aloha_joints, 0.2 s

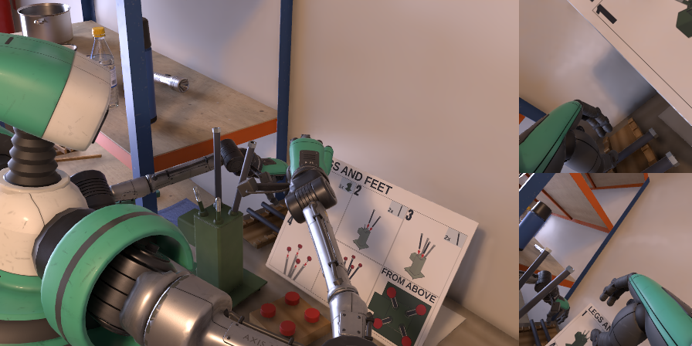R joints 61 77 -45 131 53 -21 37, 532 -123 344, 53 47 -70, 58 41 71, 44, tips 15 17 124, 24 76 125, 6 76 125, -10 40 67, -21 39 60. L joints 62 9 -35 59 16 -49 16, 763 98 94, 27 0 -96, -94 19 -27, 28, tips 15 -26 124, 24 -68 125, 6 -69 125, -10 -41 66, -22 -39 60. Torso joints 182. Base. Camera -284 -741 897, 66 58 -48, 66 -75 1
[1.083, 0.163, -0.610, 1.023, 0.283, -0.850, 0.287, 0.29, 0.015, -0.026, 0.124, 0.024, -0.068, 0.125, 0.006, -0.069, 0.125, -0.010, -0.041, 0.066, -0.022, -0.039, 0.060, 1.067, 1.337, -0.782, 2.285, 0.925, -0.368, 0.644, 0.46, 0.015, 0.017, 0.124, 0.024, 0.076, 0.125, 0.006, 0.076, 0.125, -0.010, 0.040, 0.067, -0.021, 0.039, 0.060, 0.182, 0.000, 0.000, 0.000]

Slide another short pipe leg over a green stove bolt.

[1.062, 0.158, -0.602, 1.006, 0.258, -0.821, 0.321, 0.29, 0.015, -0.026, 0.124, 0.024, -0.068, 0.125, 0.006, -0.069, 0.125, -0.010, -0.041, 0.066, -0.021, -0.039, 0.060, 1.067, 1.337, -0.782, 2.285, 0.924, -0.368, 0.644, 0.46, 0.015, 0.017, 0.124, 0.024, 0.076, 0.125, 0.006, 0.077, 0.125, -0.010, 0.041, 0.066, -0.021, 0.039, 0.059, 0.183, 0.000, 0.000, 0.000]
